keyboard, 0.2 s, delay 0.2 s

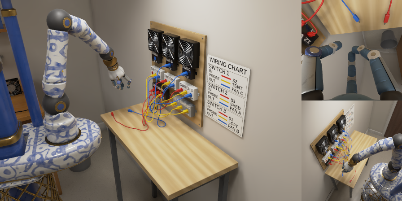R -187 599 1425, 20 90 39, -95 8 31, 18, tips 0 -33 147, 7 4 147, -8 5 147. Base. Camera 771, -2 44 90, 100 4 0

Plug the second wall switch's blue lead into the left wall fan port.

> a6 f22 s4 q8 j1 x1
